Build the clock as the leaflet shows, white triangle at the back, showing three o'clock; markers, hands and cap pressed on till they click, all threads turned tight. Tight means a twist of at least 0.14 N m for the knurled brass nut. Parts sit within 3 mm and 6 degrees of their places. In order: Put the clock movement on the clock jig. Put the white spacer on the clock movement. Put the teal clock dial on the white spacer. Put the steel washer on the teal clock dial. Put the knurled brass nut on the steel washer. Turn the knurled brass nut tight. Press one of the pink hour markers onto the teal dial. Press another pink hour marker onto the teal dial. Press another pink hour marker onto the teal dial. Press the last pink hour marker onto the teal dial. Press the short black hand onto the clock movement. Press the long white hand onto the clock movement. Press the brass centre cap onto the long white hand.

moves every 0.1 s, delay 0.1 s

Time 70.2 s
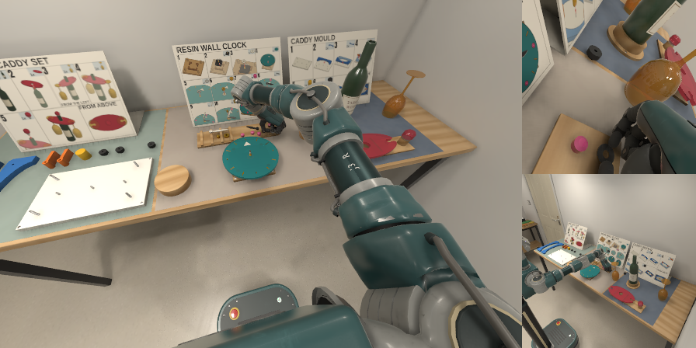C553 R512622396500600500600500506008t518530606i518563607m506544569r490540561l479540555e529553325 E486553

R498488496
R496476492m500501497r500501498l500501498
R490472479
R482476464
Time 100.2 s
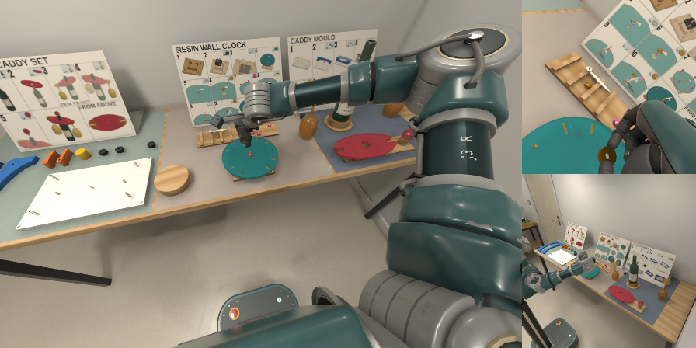C553 R486603360501600501454499589007t518531607i518562608m506545563r490542556l478542551e571530316 E486553

R510501486499493500500
R504506493
R501506497
Re498498500
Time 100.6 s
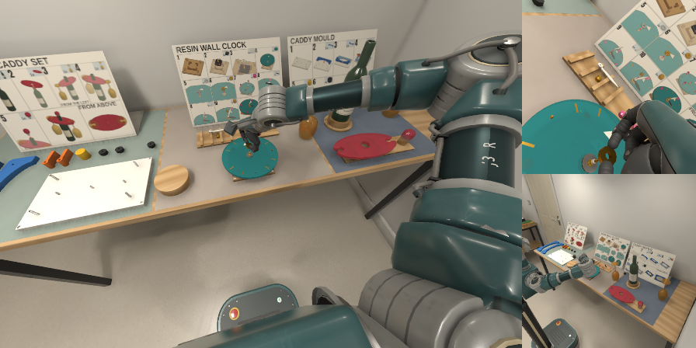C553 R490604355500600500447500585007t518531607i518562608m506545563r490542556l478542551e579531312 E486553

hold
hold
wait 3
R500500499
hold
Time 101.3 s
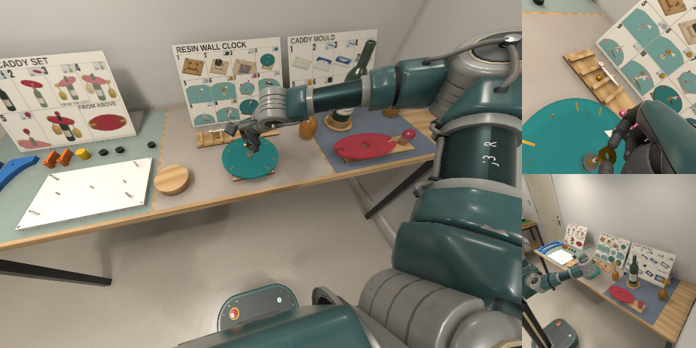C553 R490604355500600500447500585007t518531607i518562608m506545563r490542556l478542551e579530312 E486553

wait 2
R499500498
R498502497
R498504497
R498505498
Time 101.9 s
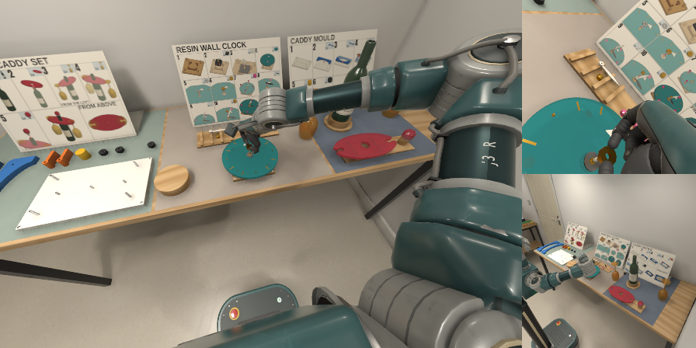C553 R490605355500600500447500585007t518531607i518562608m506545563r490542556l478542551e579530312 E486553

R499506498
R499506499
R499506499
R499505499
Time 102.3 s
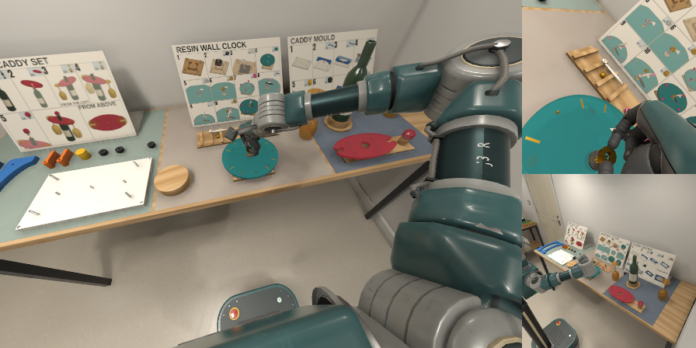C553 R490607355500600500447500585007t518531607i518562608m506545563r490542556l478542551e578531312 E486553

R500505499
R500505499
R500506499
R499506499
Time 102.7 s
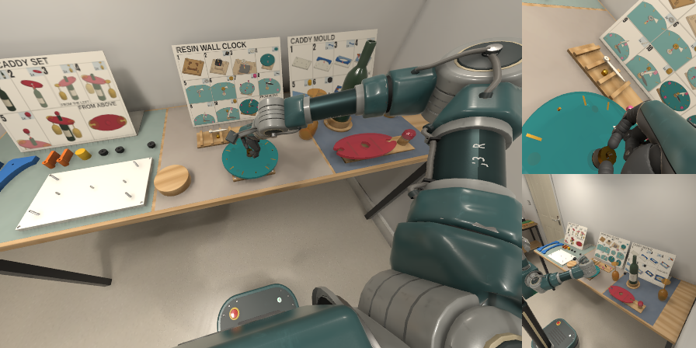C553 R490610355500600500447500585007t518531607i518562608m506545563r490542556l478542551e578533313 E486553

R499505499
R499503498
hold
R499499499
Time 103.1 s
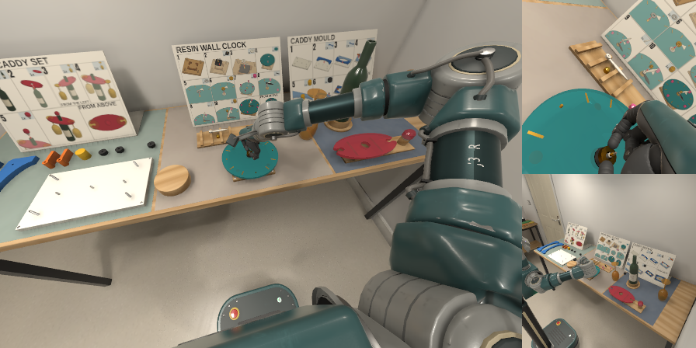C553 R490612355500600500447500585007t518531607i518562609m506545563r490542556l478542551e578534313 E486553

hold
hold
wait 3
Ri501493496r500501500
R500500498500516500500t500502499i501497499e495512505
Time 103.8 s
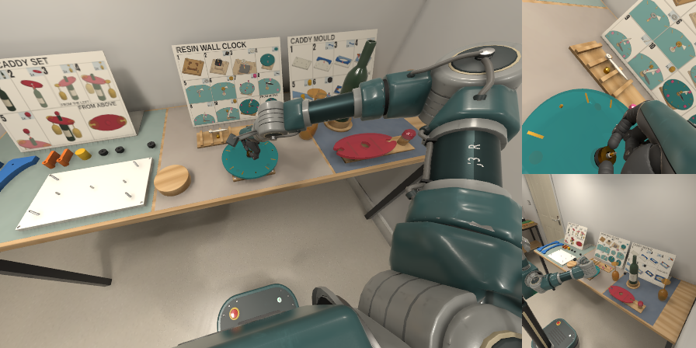C553 R490612355500600500447500585007t518531607i518562609m506545563r490542556l478542551e578534313 E486553

R500500498500539500500t500501500i500499500r500499500
R500500498501554500500t500501500r500499500
R500501498501558499500t501500500i500499500
R500501497501559499500t501500500
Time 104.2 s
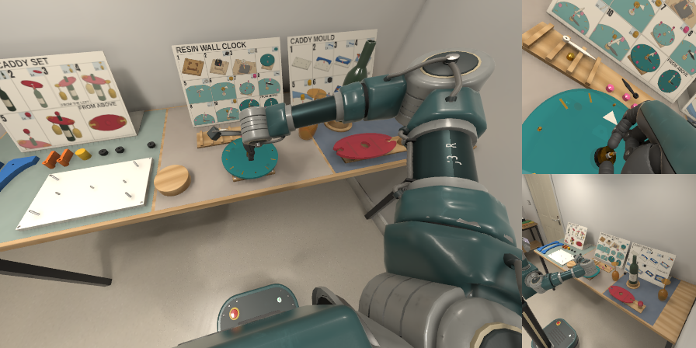C553 R490612355500600499510501600007t517531607i518562609m506545563r490542556l478542551e566537320 E486553

R500501497500559499500e447501514
R500501497500559499500
R499500497500558499500e451501507
R499501497500558499500e453492502
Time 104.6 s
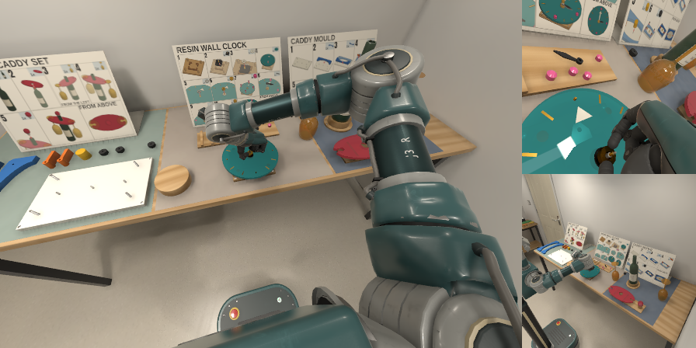C553 R490612354499600499580501559007t518531607i518562609m506545563r490542556l478542551e547538324 E486553

R499500497500559499500t500499500i500500499e457489499
R499500498500559499500t500497500i499502499
R499500498500557499500t500498500i499501499
R499500499500525500500t500494501i499504499
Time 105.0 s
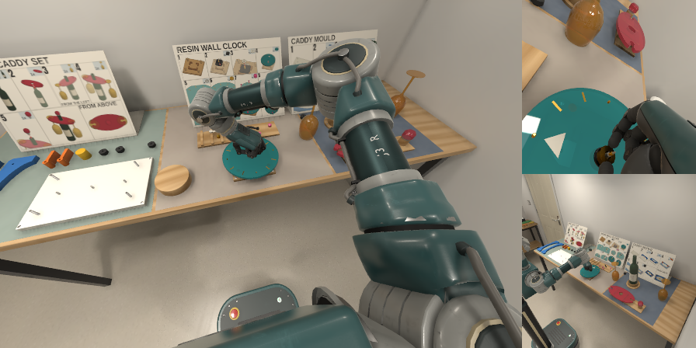C553 R490612354500600500600500490010t517529606i518563608m506545563r490542556l478542551e536536324 E486553

R500500499500480500500t500495500i499503500
R501499498500450500500t500498500i500503500m500500502r500500501l500499501
R501499499500442500500t500502499m500499506r500499504l501497503e520480496
R500499501500442500500l501498505
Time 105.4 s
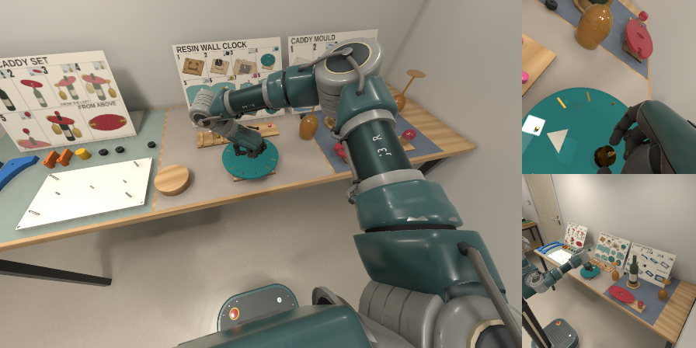C553 R491612354500600500595501530015t518525607i517567608m506544565r490541557l478541552e539533323 E486553

R500499501500442499500t500502500m500500506r500499507l501499503
R500499500500442499500m500500506l500500502
R500499500500443500500r500500504l500500503
R499499501500443500500m500500503r500500502
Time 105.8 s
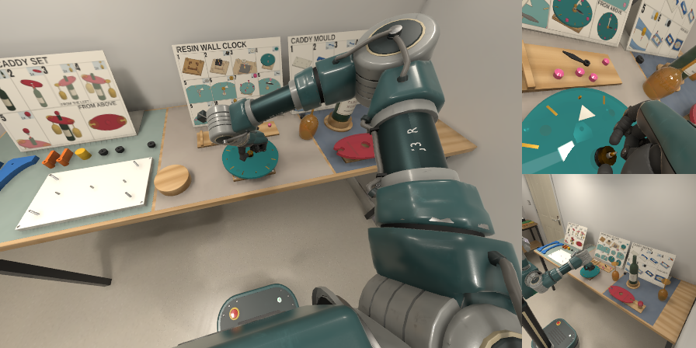C553 R491612354501600499551500586013t518527607i518567608m506544572r490540563l478540555e549529321 E486553

R499500501500442500500i500499500m500500502r500500502l501499504e550498486
R499500500500443500500t500502499i500497499m500500501
R500500500499445501500t499500500i500499500
R500500500500473501500t500504500i500495500e527511492
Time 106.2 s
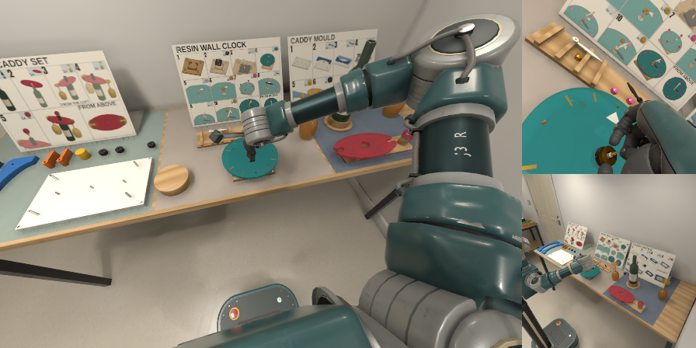C553 R490612354501600500472500596011t518528606i518566608m506544574r490540566l479539559e568527316 E486553

R500499500501517501500t500504500
R498500498500548501500i500498500
R498499498500558501500t501505498i501494497m500500499r500500499l500501499
R499499498501559500500t502513493i503487492m500500497r500500497l500500498
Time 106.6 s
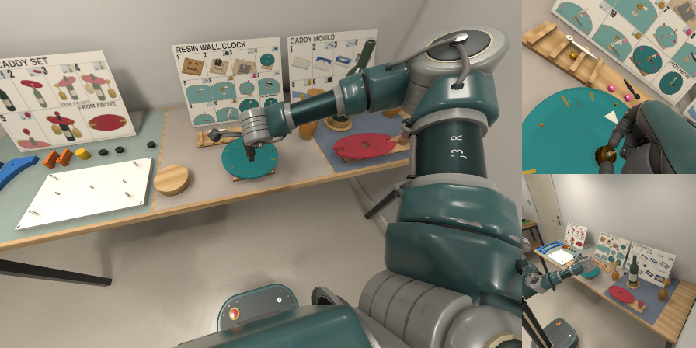C553 R490612354500600500497500600007t517531606i518563608m506544574r490540566l479539560e569530317 E486553

R500500498501559500500t503518490i504482489l501500497
R499500498500560500500t502517491i503484490m500500497r500500497l501500497e450504510
R499500498500560499500t501516492i503483491m500500497r500500497
R498499498500559499500t500515493i503485492m500500497l501501498e458511506
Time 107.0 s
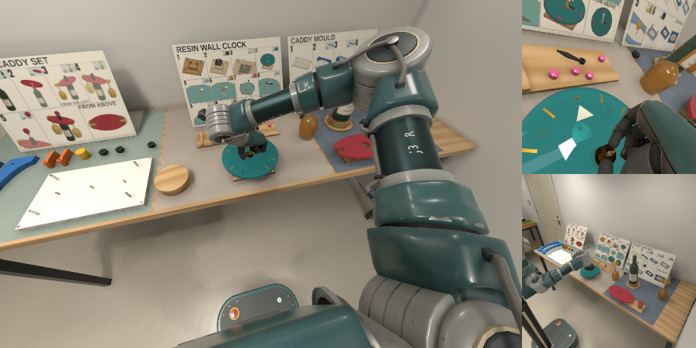C553 R490612354499600500572501569006t519532606i518563608m506544571r490540563l479539556e550532322 E486553

R499500498500559500500t500513494i501486493m500500497r500500498l500500498e465512504
R499500498500559500500t501506497i500493496m500500499r500500499l500500499e468506501
R499500498500559499500t501500500i501500500m500500502r500500501l500500501e473507500
R499500498500530499500t501499500i501501500
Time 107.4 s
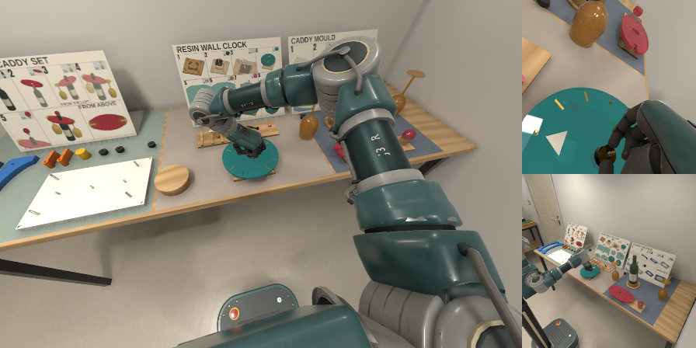C553 R490612353500600500600500493007t518532606i518563608m506544568r490540560l479539555e536535324 E486553

R500500499500485500500t500499500i500502500
R501500499499454500500t501498501i500502500
R501499500500444500500t500497501i500503500
R500499500500442500500e525480495
